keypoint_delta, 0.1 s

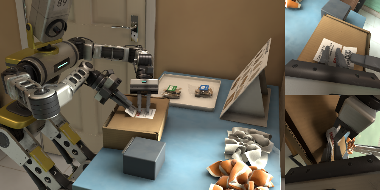R -51 603 1208, 79 57 -22, 56 -82 -12, 9. L 12 617 1194, -1 69 -72, -100 1 3, 20. Base. Camera 717, 0 42 91, 100 -1 0

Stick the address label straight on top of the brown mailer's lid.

R496497500497505502502497501 L501510499498505504498506504 B500500500
